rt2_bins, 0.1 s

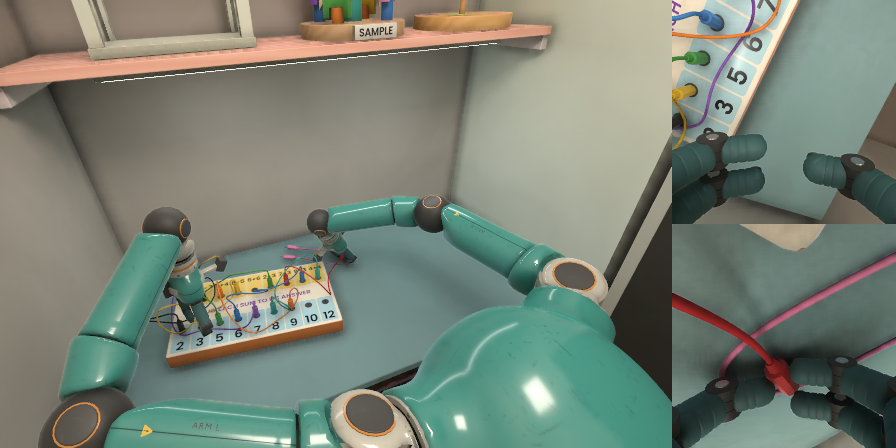R 696 -129 9, 25 -48 -84, 96 24 14, 8, tips 0 -14 130, 12 11 131, -12 11 131. L 503 350 169, 0 0 -100, -100 -10 0, 22, tips 0 20 129, 12 -18 130, -12 -19 130. Base. Camera -77 373 716, 72 -44 -54, -55 -84 -4

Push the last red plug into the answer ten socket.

0 128 128 128 128 128 128 255 128 130 125 128 126 127 128 125 126 128 128 128 128 128 128 210 128 128 128 128 128 128 128 128 128 128 128 128
